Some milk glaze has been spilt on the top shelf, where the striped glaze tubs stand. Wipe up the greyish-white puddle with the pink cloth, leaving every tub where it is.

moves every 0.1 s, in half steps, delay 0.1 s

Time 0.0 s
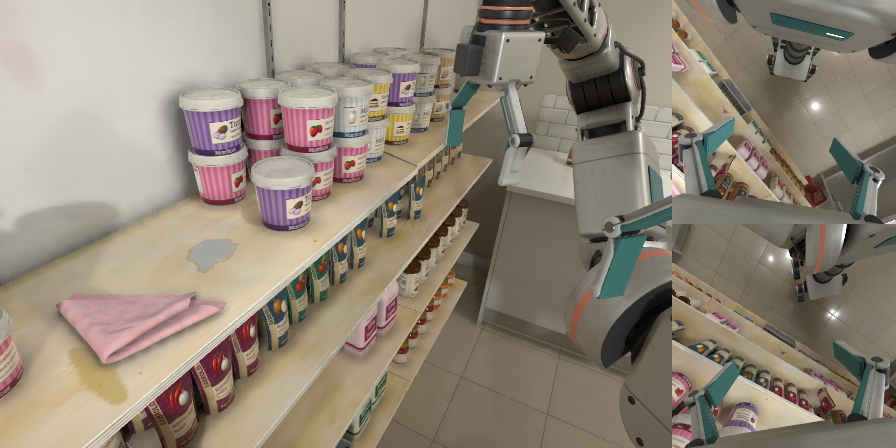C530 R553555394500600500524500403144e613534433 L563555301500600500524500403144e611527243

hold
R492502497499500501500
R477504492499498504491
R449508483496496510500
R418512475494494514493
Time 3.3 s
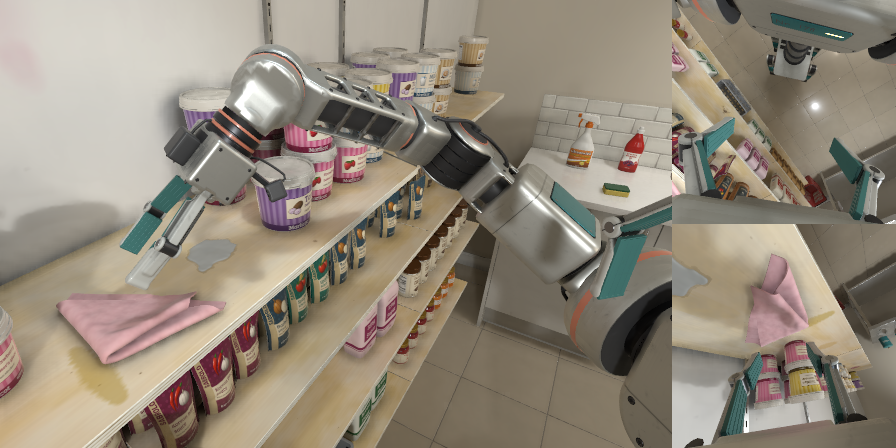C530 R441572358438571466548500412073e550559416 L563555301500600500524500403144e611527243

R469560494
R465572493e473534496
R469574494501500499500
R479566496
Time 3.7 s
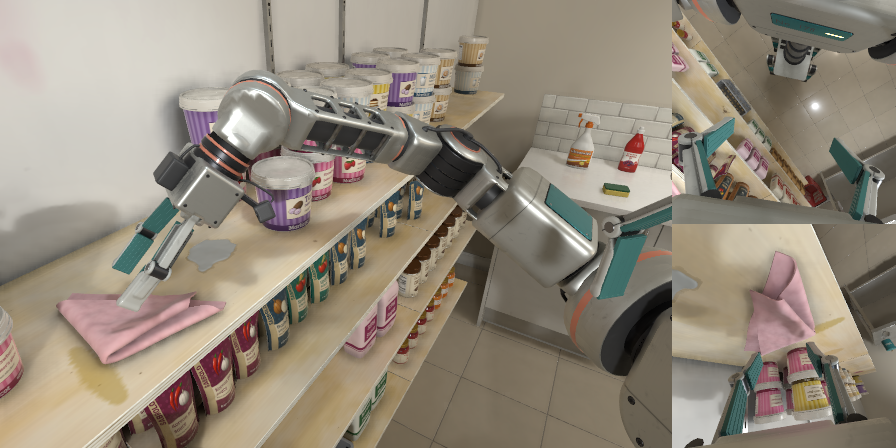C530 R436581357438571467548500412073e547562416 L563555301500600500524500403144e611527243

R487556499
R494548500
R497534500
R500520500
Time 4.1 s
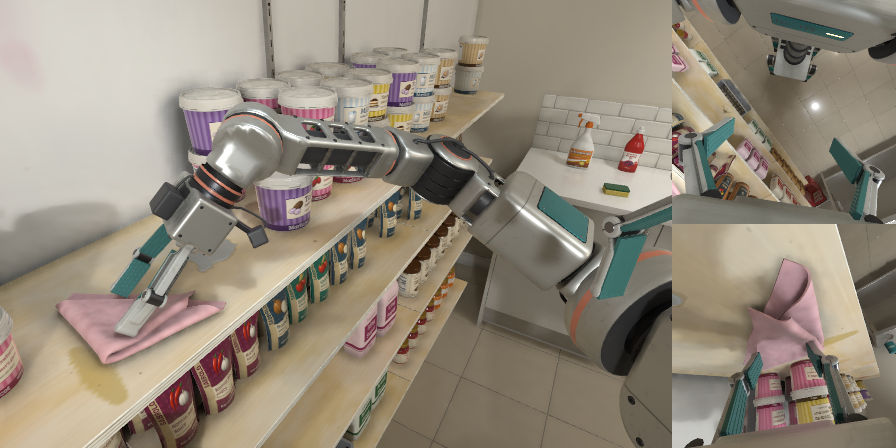C530 R434590356439572467548500412074e545566417 L563555301500600500524500403144e611527243

R500512500500500497497
hold
hold
hold
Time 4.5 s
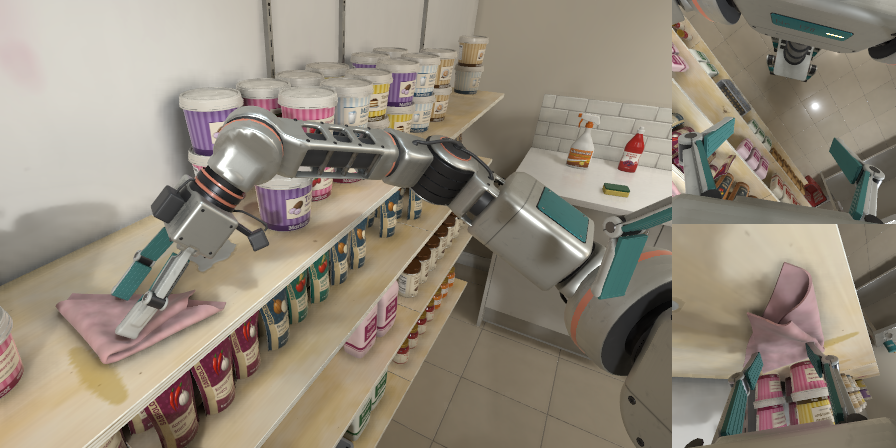C530 R434590356439571466548499412071e545567418 L563555301500600500524500403144e611527243

hold
R499510501503498500500
hold
hold
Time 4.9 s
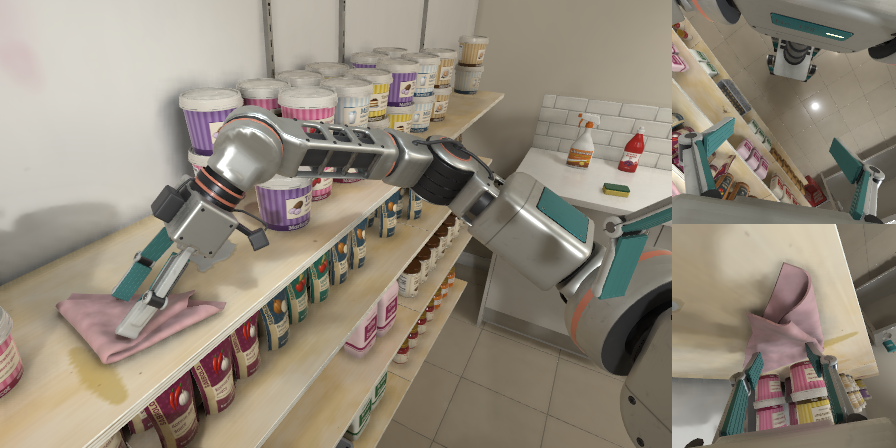C530 R434590356439571466548499412071e545567418 L563555301500600500524500403144e611527243

hold
R500508503504500499490
R501506504504500499490
R500506506504500499490
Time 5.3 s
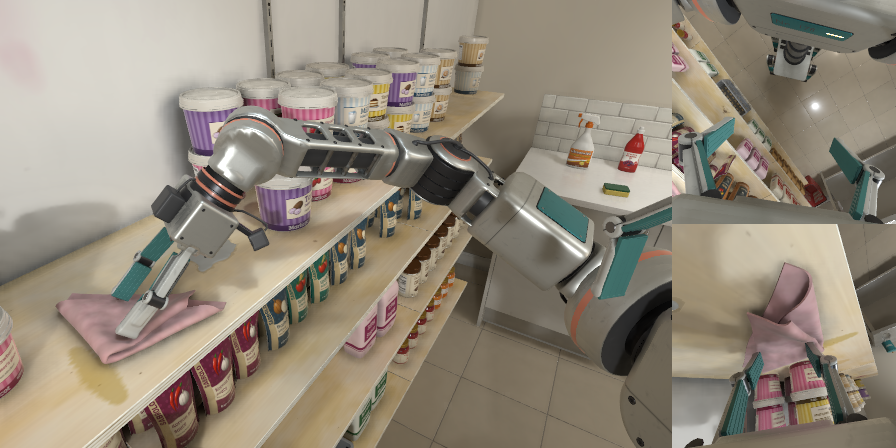C530 R434590356439571466548499412068e545567418 L563555301500600500524500403144e611527243

R500506508503500500490
R500506508503500500490
R500508508503500500490
R501508507501500499490
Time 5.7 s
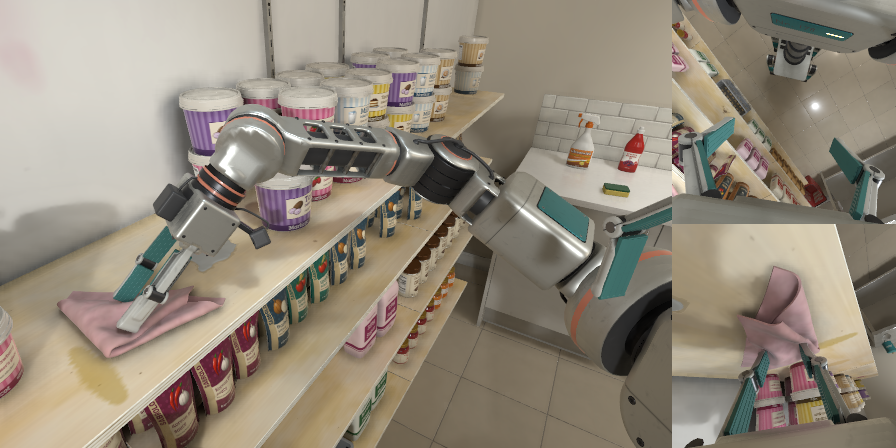C530 R435590357439571466548499412048e546567418 L563555301500600500524500403144e611527243

R500508508501500499490
R500508508501500499490
R500508508501500499490
R500508506503500500490
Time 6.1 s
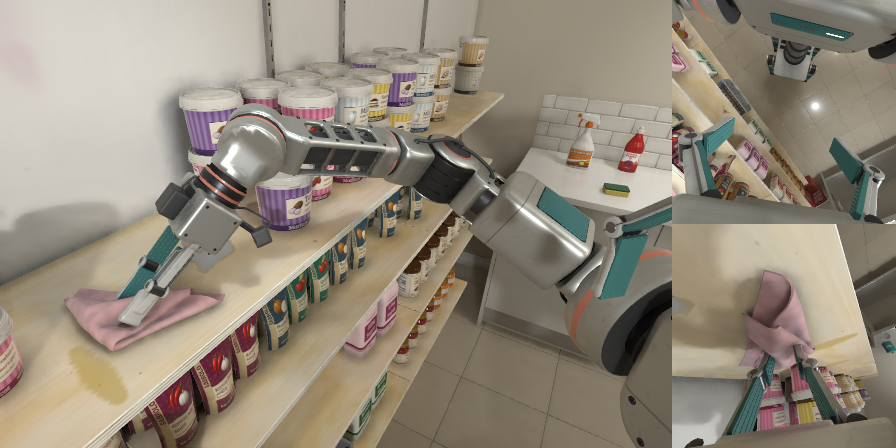C530 R435590358439571466548499413028e546567419 L563555301500600500524500403144e611527243

R500508503503500500490
R499508501503500500490
R499508501501502499492
R499508501501502499492
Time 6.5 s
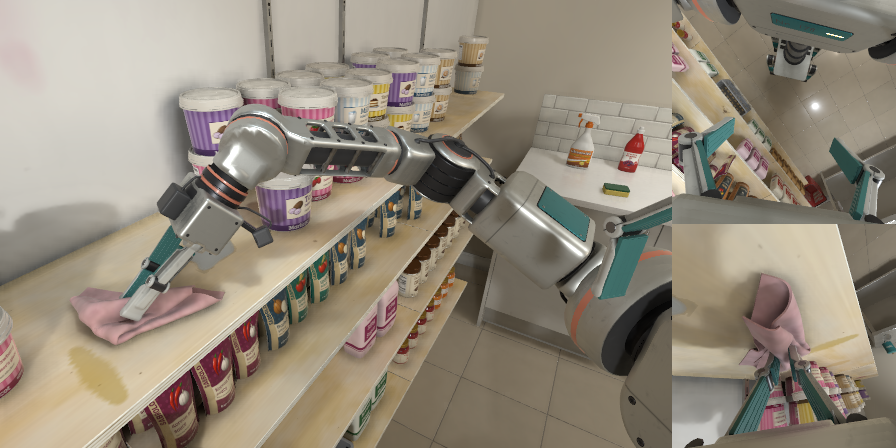C530 R435590358439571466548500412014e546567420 L563555301500600500524500403144e611527243

R499504501501500499493
R499486501501500499493
R499464504501500499493
R504438510504500499500e503476475
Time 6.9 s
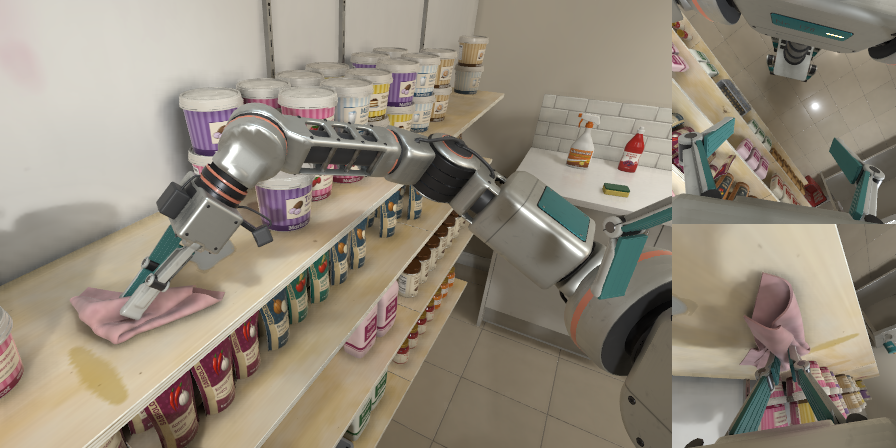C530 R435589358439572466548500412014e546567419 L563555301500600500524500403144e611527243

R513422521508502500500
R525434542518504501500
R537458565528508500500
R543484579535512496500
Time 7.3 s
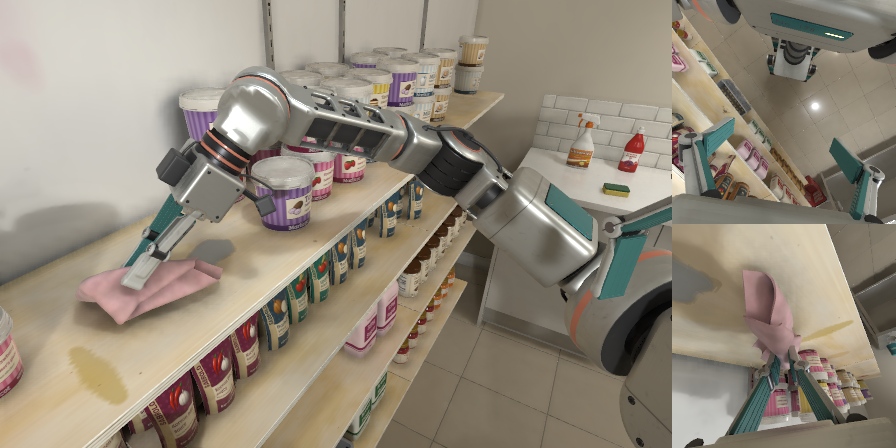C530 R438579362439573471547504412014e548562416 L563555300500600500524500403144e611527243

R544502583535516490500
R543512579534522486500
R540516573533524484500
R534514562530522484500
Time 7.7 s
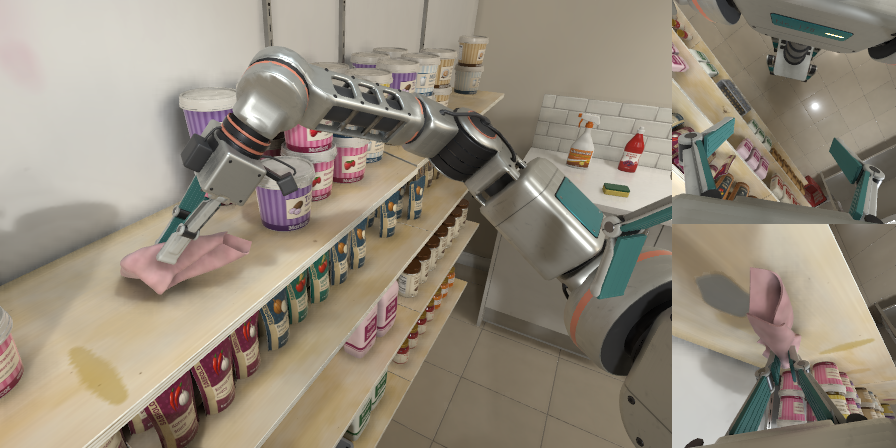C530 R444579375440580490540519410014e553556418 L563555301500600500524500403144e611527243

R527510549524518487500
R517506528514512492500
R508504514
hold
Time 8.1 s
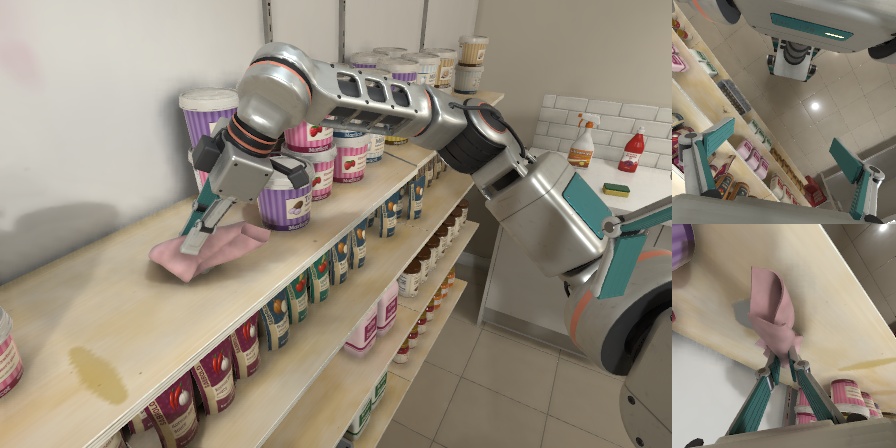C530 R449580382445584504533526409014e556552416 L563555301500600500524500403144e611527243

R500502503503502500500
R500500500
hold
hold
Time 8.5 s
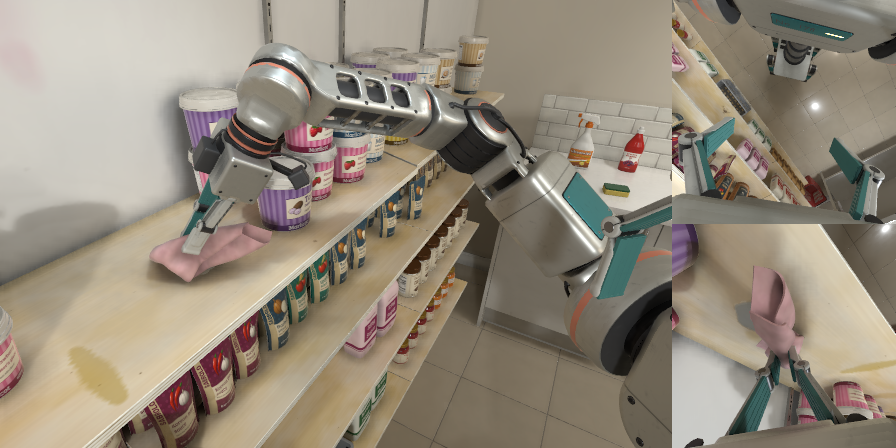C530 R449580383446584506532527409014e556551416 L563555301500600500524500403144e611527243

hold
hold
R507508513506504494500e493504496
R514518525511506486500e487506487
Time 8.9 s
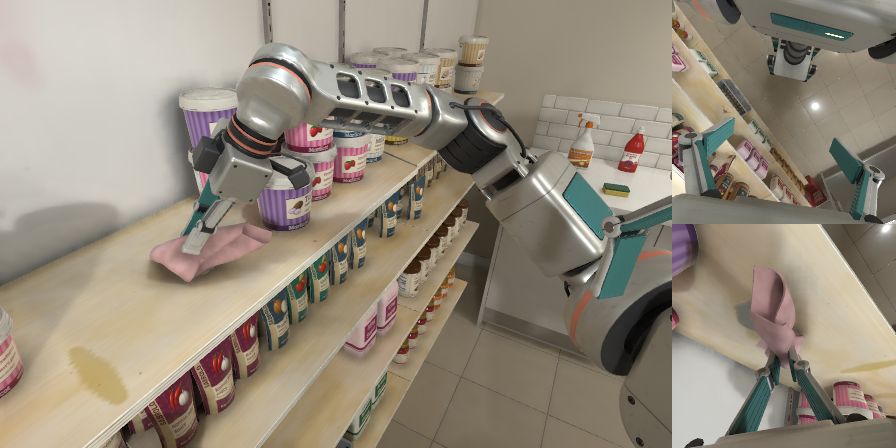C530 R449580383446584506532527409014e556551415 L563555301500600500524500403144e611527243

R523532540518510476500e477512477
R527540549523512469500e466524472
R534544559523514466500e467526479
R537542568520512466500e477520486
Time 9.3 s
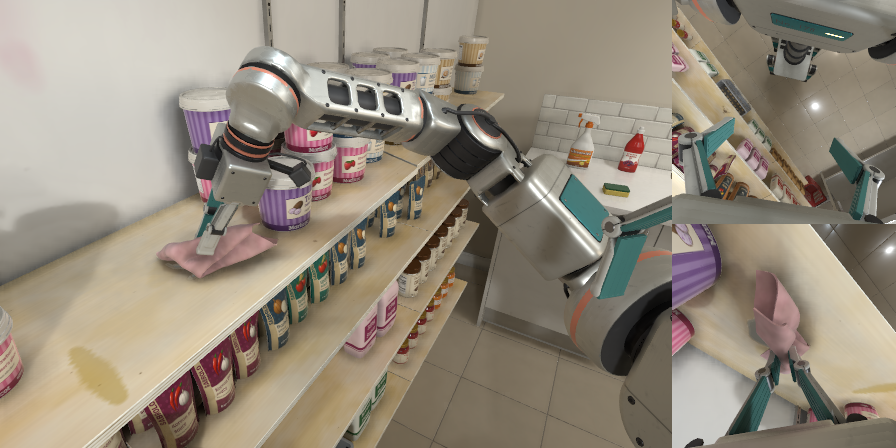C530 R452585389457589516532531410014e553553413 L563555301500600500524500403144e611527243

R531532582514512472500
R516518592510514482500
R487512592507516493500
R455512585506518506500
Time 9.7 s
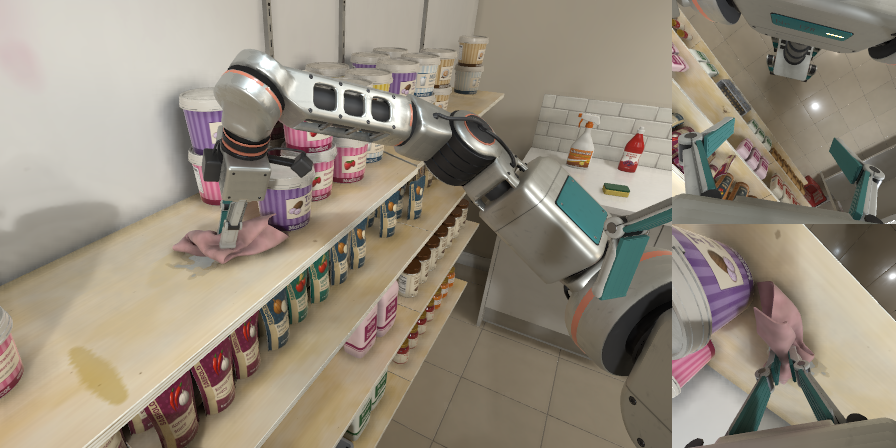C530 R457588401471593524530532410014e550555412 L563554300500600500524500403144e611527243

R425512558500516520500
R408510527497514531500e473538496
R412512486493508535500
R425512451489500534500
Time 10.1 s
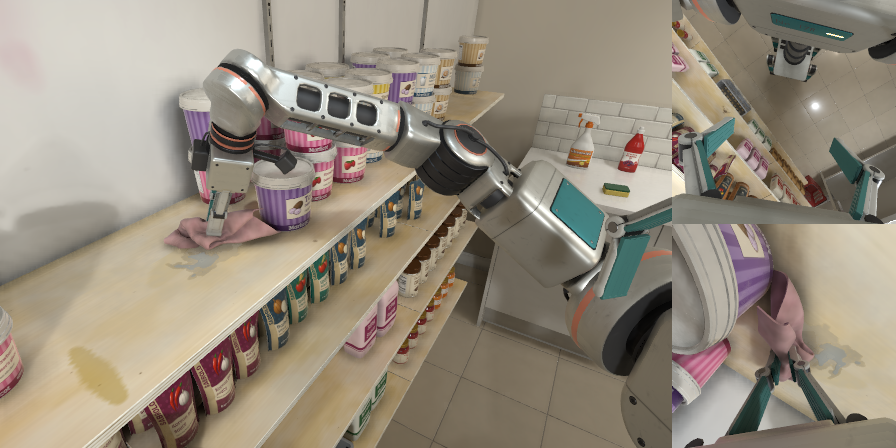C530 R447588409465590526520534408014e547559409 L563554300500600500524500403144e611527243

R453512422489494525500
R482512405490488516500
R515510402496486504500
R544510411500484492500
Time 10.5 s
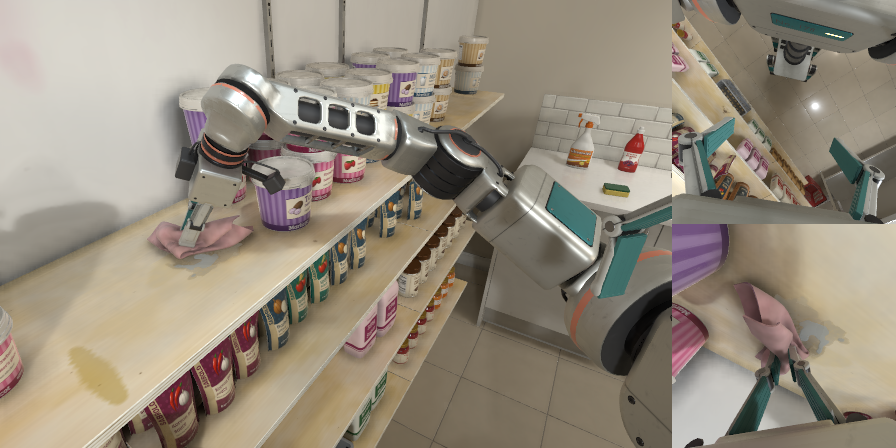C530 R441589398453586521518533407014e546561411 L563555301500600500524500403144e611527243

R566510448504486479500
R579510486508490469500
R575510532511496466500e513482501
R561510564510502467500
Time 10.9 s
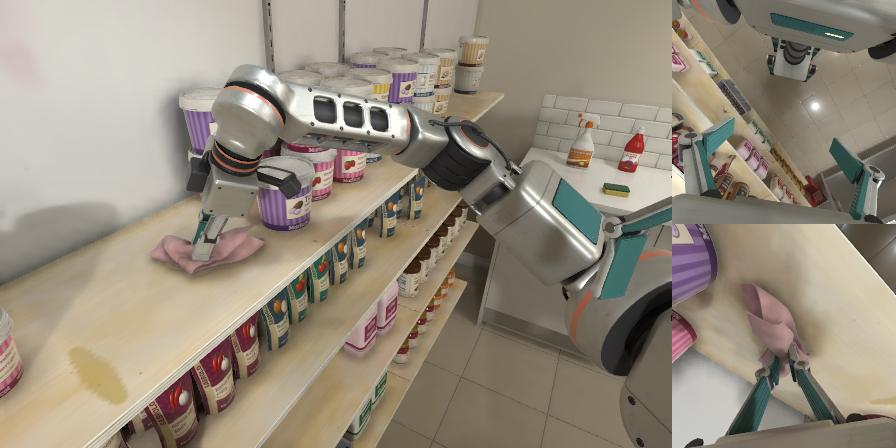C530 R450589391459589521528534410014e549558412 L563555300500600500524500403144e611527243

R533510586507508476500
R502510595506512486500
R462508583503516503500
R434508561500516517500
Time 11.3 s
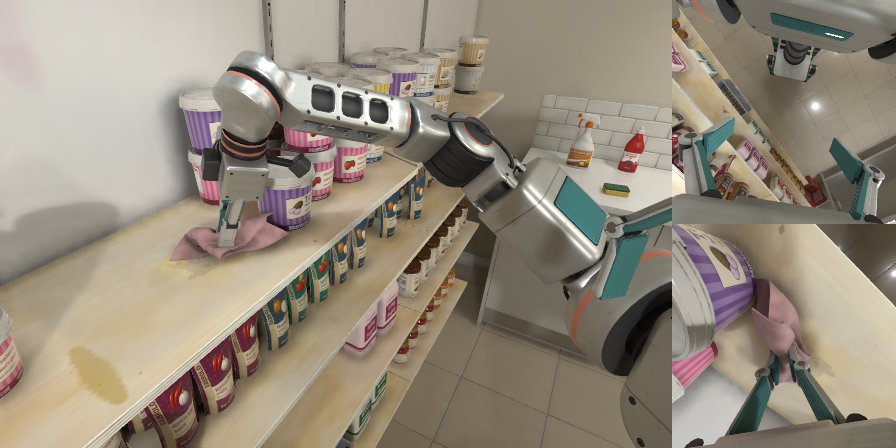C530 R455589402470592525528533410014e550556412 L563555300500600500524500403144e611527243

R419508518496512527500
R422508476492504531500
R446508438490496527500
R479508417492490517500e497514517
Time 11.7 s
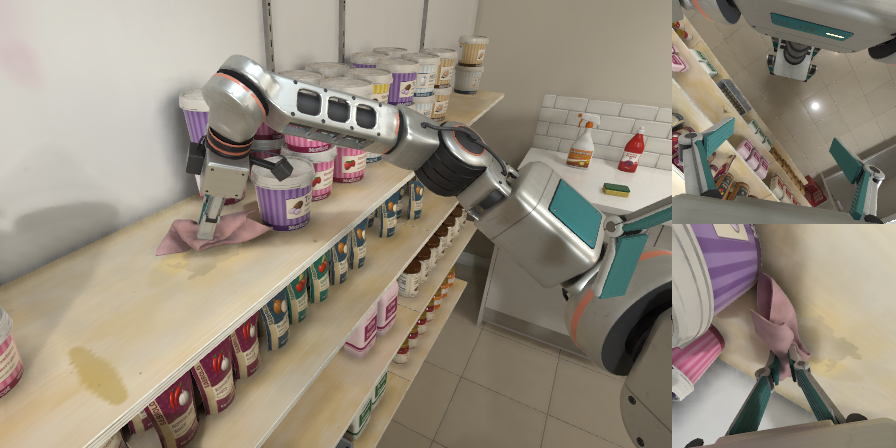C530 R445589405461589524519534408014e547559410 L563555301500600500524500403144e611527243

R517508418497488503500e503502514
R547508436503488489500
R561508482506492477500
R558508524507498473500
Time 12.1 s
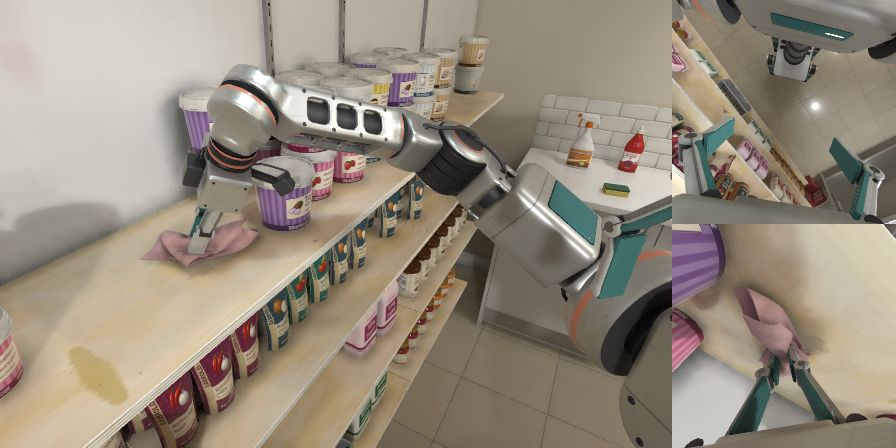C530 R447589394457588522524534409014e547560412 L563555301500600500524500403144e611527243

R527508547504504482500
R493508544503508494500
R469508506497504508500
R459502462493498518500
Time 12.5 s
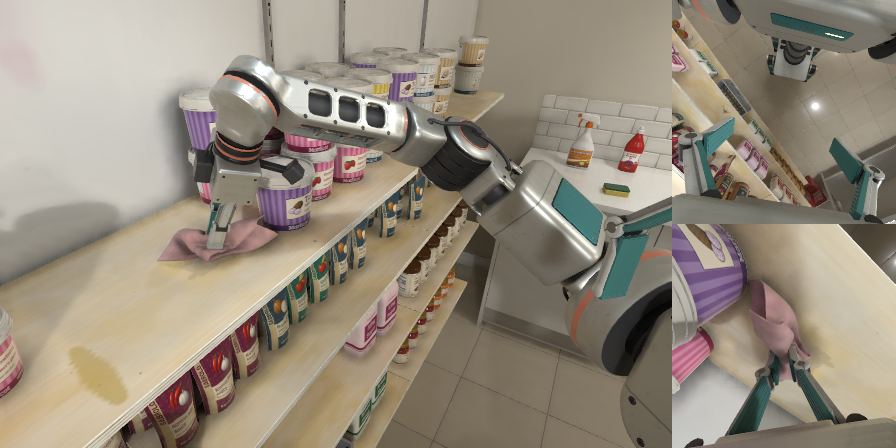C530 R451589399465591524526533409014e549558412 L563555301500600500524500403144e611527243

R459486434487490527500
R463466421483482531500
R469448418479478535500e509512537
R472438415476474535500e506516537
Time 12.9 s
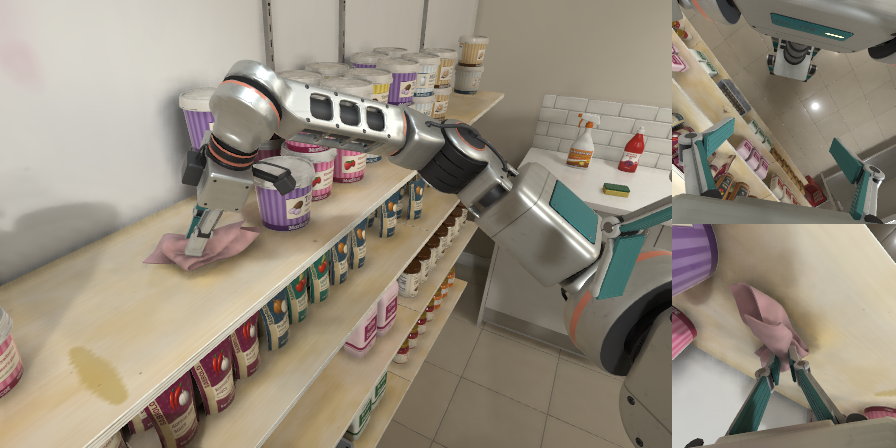C530 R445586390452586516526532409014e548559412 L563555301500600500524500403144e611527243

R470448405470468530500e499520527
R465464394467464524500
R460480384467462521500
R460486381467464518500
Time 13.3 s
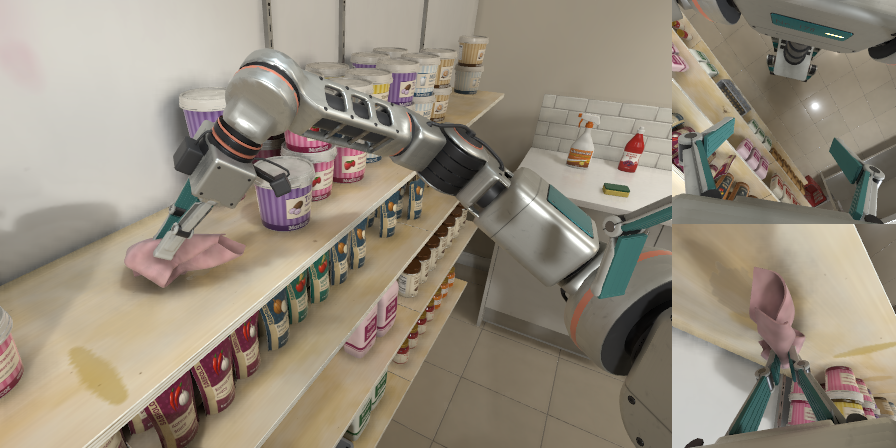C530 R440579375438579495537523410014e548561416 L563555301500600500524500403144e611527243

R467490397472468517500
R476490417476474513500
R484494448
hold
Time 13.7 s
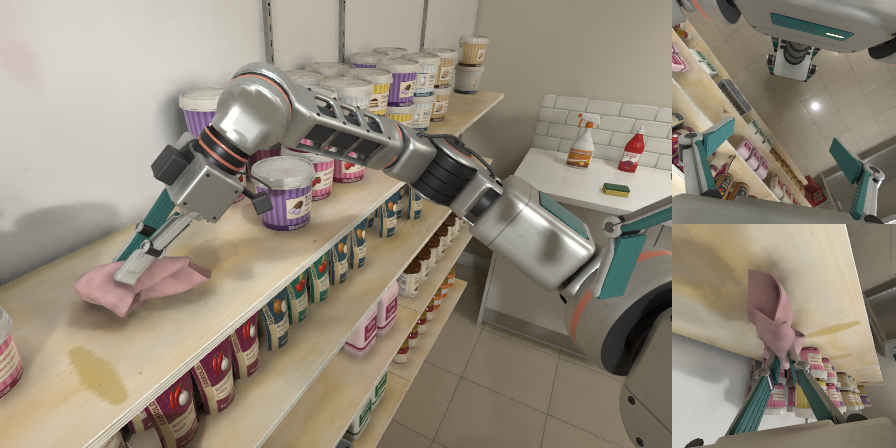C530 R435577359435571474550514414014e545566414 L563555301500600500524500403144e611527243

R497500489496494501500
hold
hold
hold
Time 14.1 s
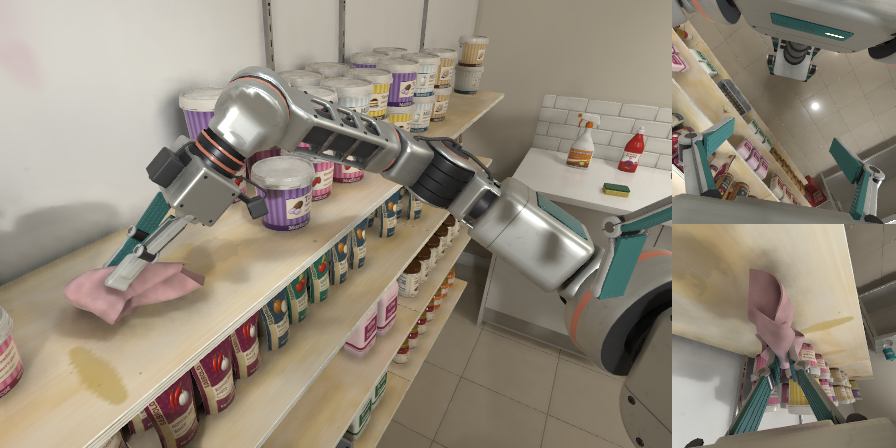C530 R434577357435569470552512415014e544567414 L563555301500600500524500403144e611527243

hold
hold
hold
hold
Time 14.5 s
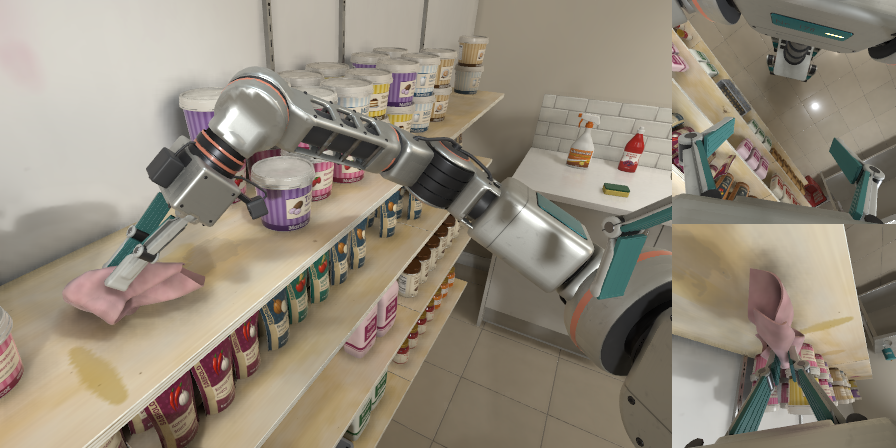C530 R434577357435569470552512415014e544567414 L563555301500600500524500403144e611527243

R506524494
R510546487
R514566483e499534535
R516568484e497536534
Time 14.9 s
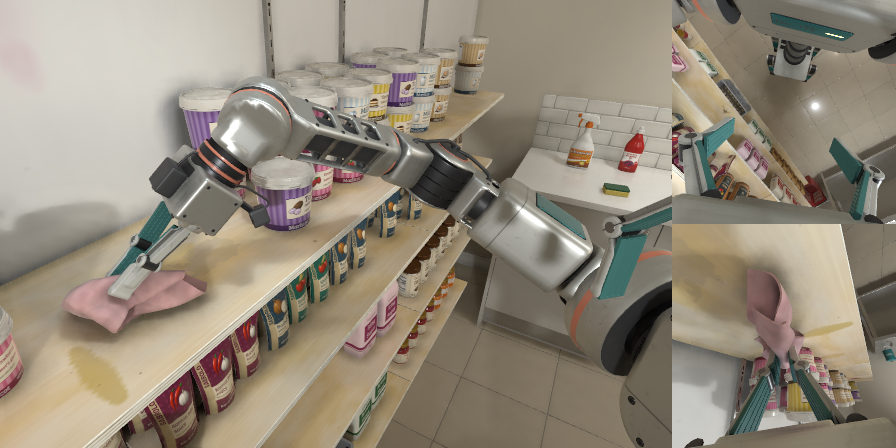C530 R435581356434569470552513415014e544568416 L563555301500600500524500403144e611527243

R513550487
hold
hold
R501506499
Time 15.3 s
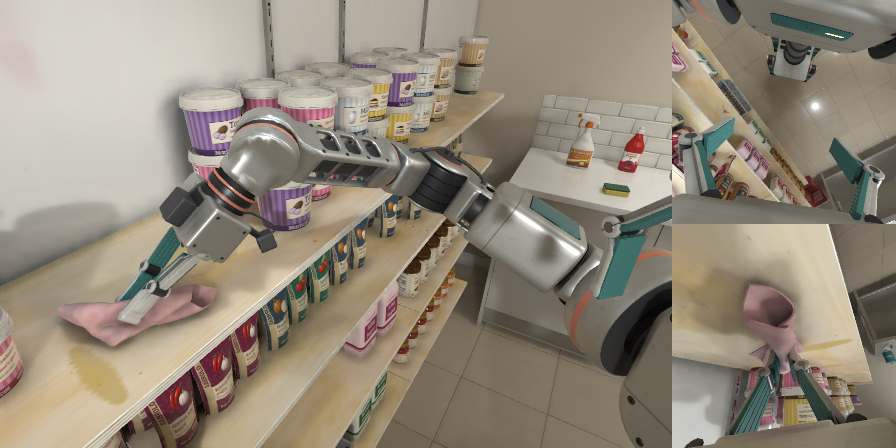C530 R437588354434569470552513415014e544572420 L563555301500600500524500403144e611527243

hold
hold
R500502500500500500523
R500500500500500500540
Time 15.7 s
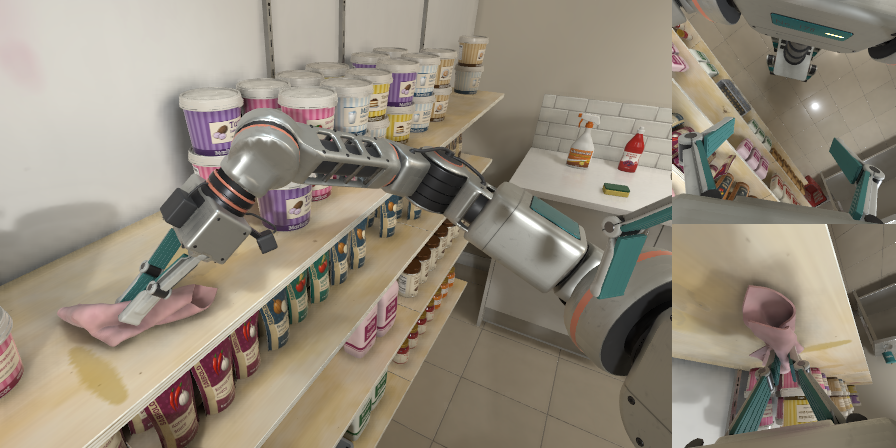C530 R437588354434569470552513415014e544573420 L563555301500600500524500403144e611527243

R500498500500500500540
R499492501500498500540
R504472501500498500524
R511450503500500500512
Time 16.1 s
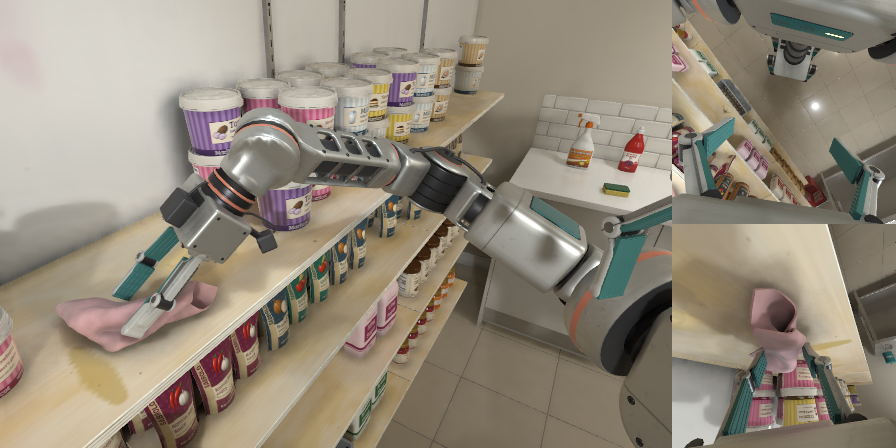C530 R437588354434569470552513416063e544572420 L563555301500600500524500403144e611527243

R524426507
R540412514
R561412521e533462518
R582420528e541468538
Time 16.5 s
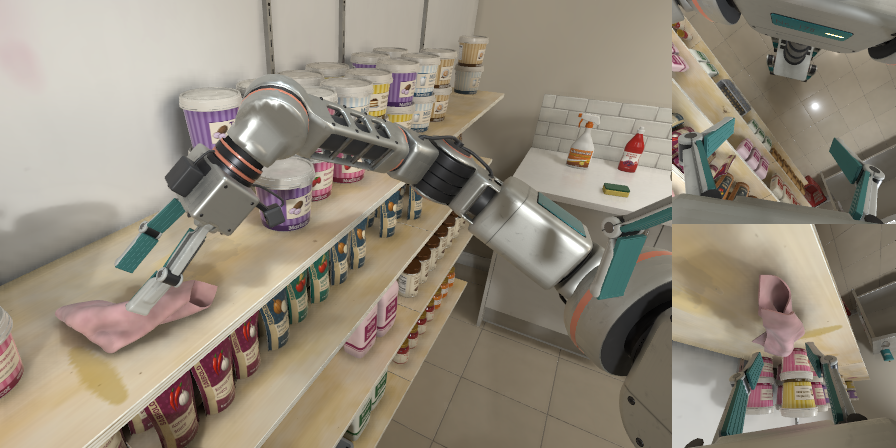C530 R441577355434569470552513415072e546567419 L563555301500600500524500403144e611527243

R600436535e550478558
R606452538e555484566
R596466534e548492559
R575478527
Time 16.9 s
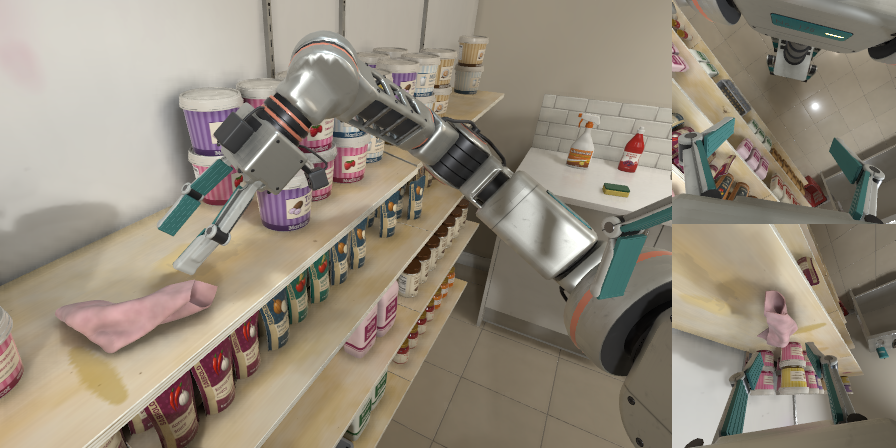C530 R456566361434569470552513415072e553563427 L563555301500600500524500403144e611527243

R547488516
hold
hold
hold
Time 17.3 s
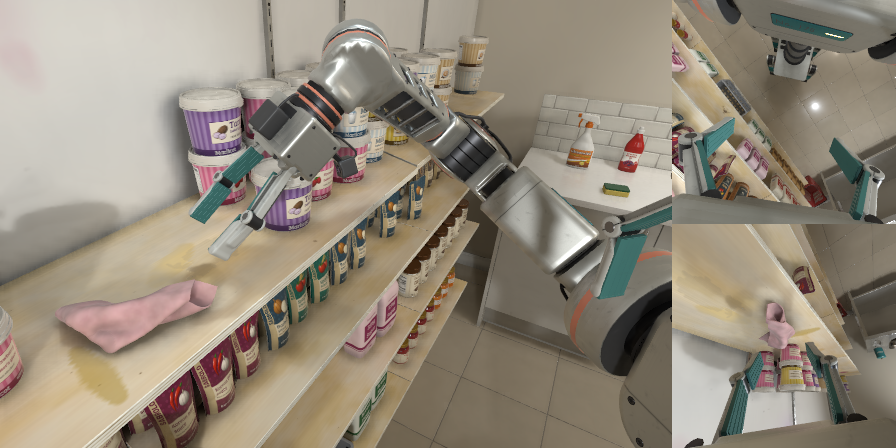C530 R464564363434569470552513415072e558563433 L563555301500600500524500403144e611528243

hold
hold
R500500500
hold
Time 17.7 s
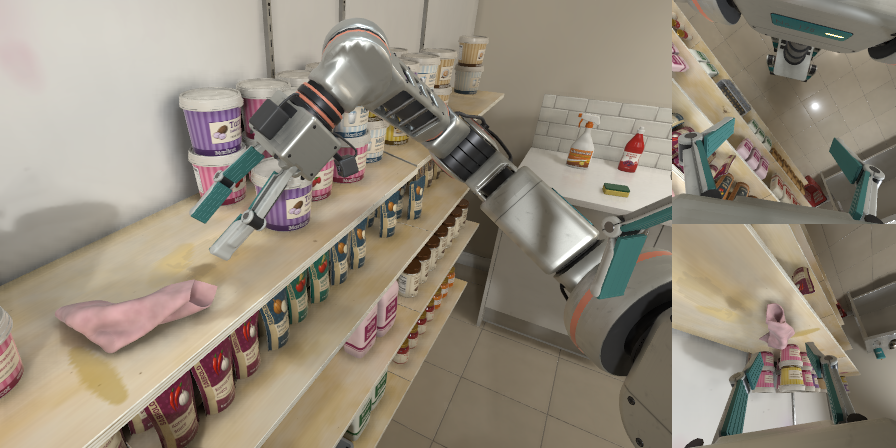C530 R464564363434569470552513415072e559563433 L563555301500600500524500403144e611528243

hold
hold
hold
hold
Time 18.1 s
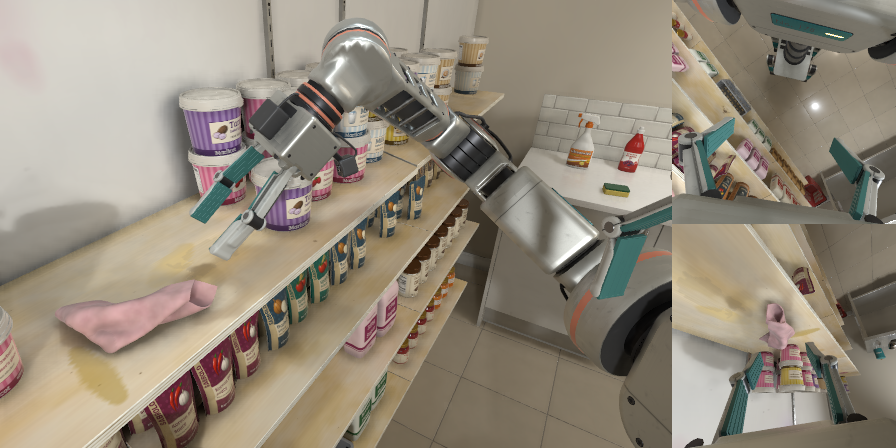C530 R464564363434569470552513415072e559563433 L563555301500600500524500403144e611528243

hold
hold
hold
hold
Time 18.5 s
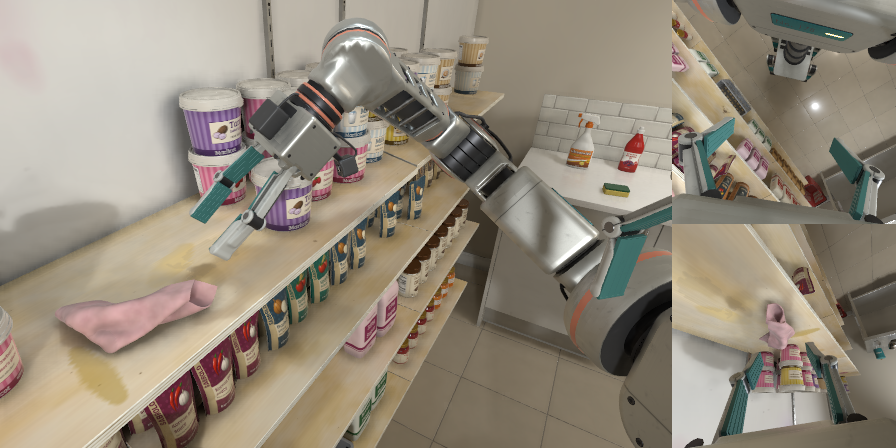C530 R464564363434569470552513415072e558563433 L563555301500600500524500403144e611528243

hold
hold
hold
hold
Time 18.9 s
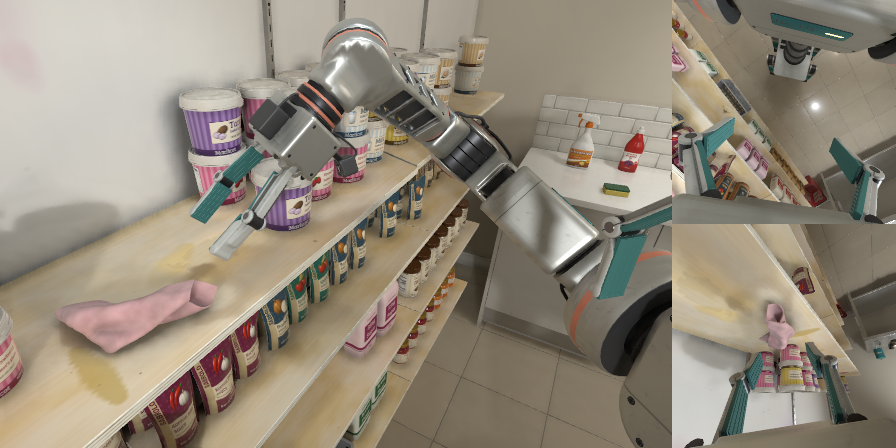C530 R464564363434569470552513415072e558563433 L563555301500600500524500403144e611528243

done
